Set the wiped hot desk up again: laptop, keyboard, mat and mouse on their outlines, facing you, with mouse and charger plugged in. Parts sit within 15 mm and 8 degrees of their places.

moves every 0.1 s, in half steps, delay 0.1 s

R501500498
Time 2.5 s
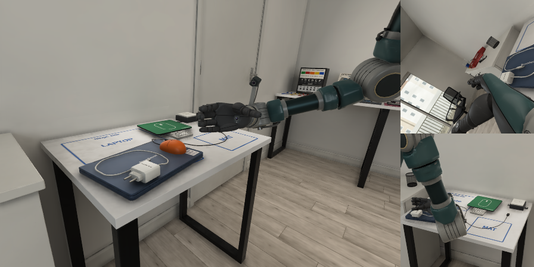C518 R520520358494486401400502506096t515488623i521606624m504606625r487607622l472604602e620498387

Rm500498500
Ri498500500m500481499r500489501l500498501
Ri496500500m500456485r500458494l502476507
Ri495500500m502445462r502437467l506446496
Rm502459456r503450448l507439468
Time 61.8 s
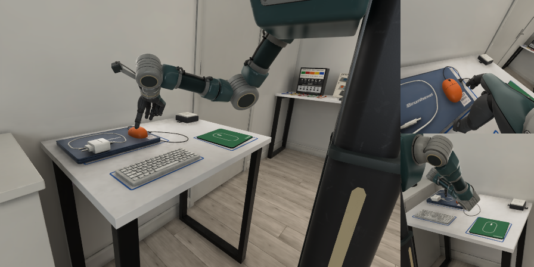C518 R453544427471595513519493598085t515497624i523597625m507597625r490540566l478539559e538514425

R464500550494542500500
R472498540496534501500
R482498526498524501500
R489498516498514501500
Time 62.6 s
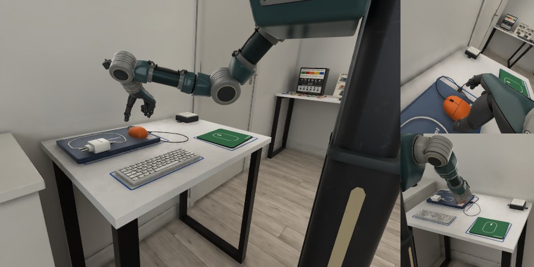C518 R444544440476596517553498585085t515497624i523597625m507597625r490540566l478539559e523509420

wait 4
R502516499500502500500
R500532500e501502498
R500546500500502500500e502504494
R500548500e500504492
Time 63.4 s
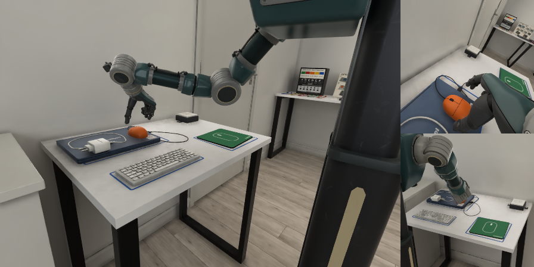C518 R444547440476596517554498584085t515497624i523597625m507597625r490540566l478539559e524510419

R501548498e501504488
R499540498e499504489
R499532498e498502493
R501524496
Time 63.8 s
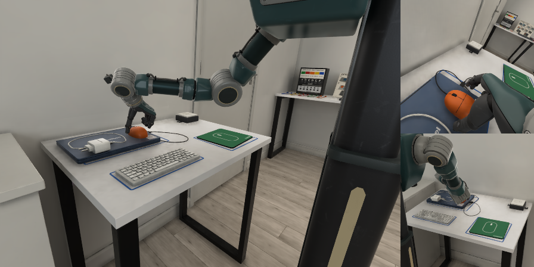C518 R444557441476596517554498584085t515497624i523597625m507597625r490540566l478539559e524511417

R502514499
hold
hold
R501498498t500503500i500497500m500497500
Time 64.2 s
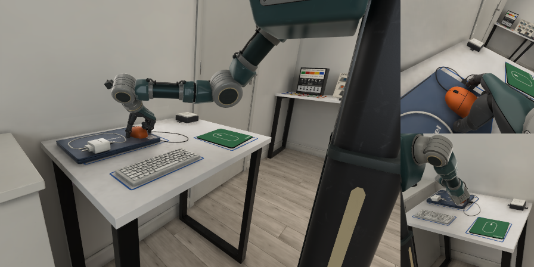C518 R444560441476595517554498584084t515497624i523596625m507597625r490540566l478539559e524511417

Rt500509500i500491500m500491500
Rt500512500i500487500m500487500
Rt500512500i500488500m500499500
Rt499512500i500488500m500501500
Rt499512500i500488500
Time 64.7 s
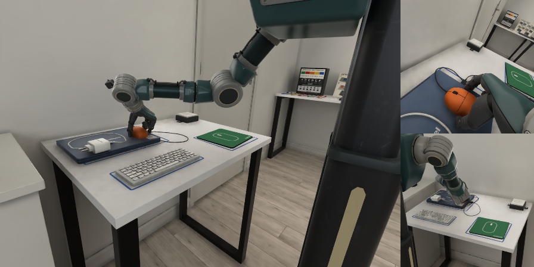C518 R444560441476595517554498584065t516509624i523581625m507596625r490540566l478539559e524511417

Rt499511500i500489500
Rt500502500i500499500m500496500
Rt501509499i499497499m500493500r500500498l501501498
Rt501516498i499494498m500490500r500500497
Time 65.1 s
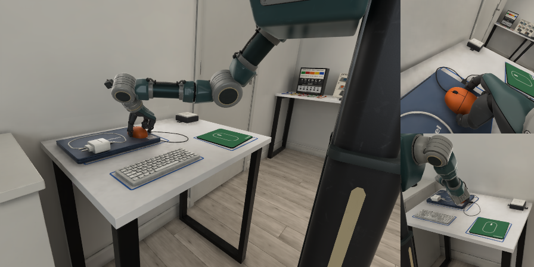C518 R444560441476595517554498584062t515510625i524578626m506596625r490540566l478539559e524511417

R501498496t501517498i499492499l501501497
R499484496t501516499i499488499m499489500r500500497
R497470495i499486498r500500497l500500498
R497464495t503513498i499484498m500492499r500500497l500500498
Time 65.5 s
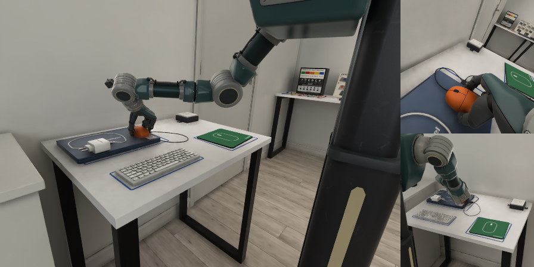C518 R444557441476596517554498584053t514515625i524581626m506586625r490540562l479540556e524511417

R501470498t503515498i498483498m500496500r500500497l500500498
R502482499
Rt503517498m500498500r500501497l500501498
hold
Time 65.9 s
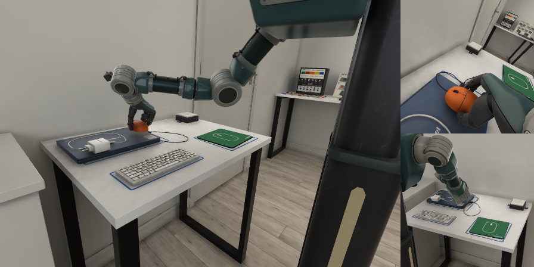C518 R444553441476596517554498584052t514514624i524580626m506582625r490540559l479540554e524511418

hold
R518496501t504517497i499483497r499501498l500501498
R540494506501500502500
R571492513502498507500
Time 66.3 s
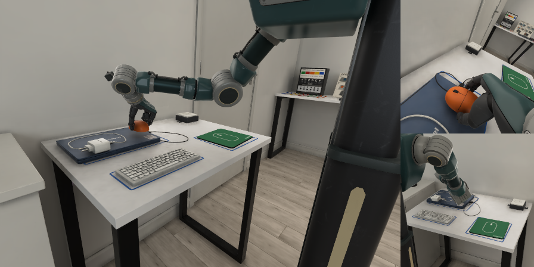C518 R446553441476595517554498584052t515514625i524580626m506582625r490542557l478542551e525511419

R593490517501494511500r500502499
R612490523501494511500e626522547
R620490523501494511500e632512547
R620492523500496508500e631502543
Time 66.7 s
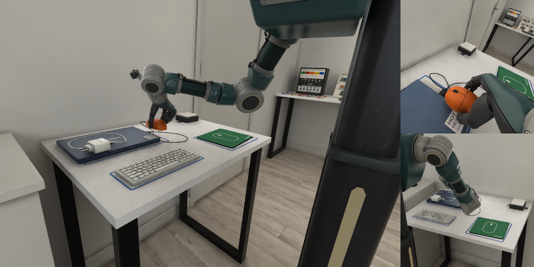C518 R468551446468593517551502586052t515514624i525580626m506582625r490543555l478542551e551517428

R619494522e626494533
R617498522e617484528
R615502521501502498500e612478525
R611504520502504494500e602472522
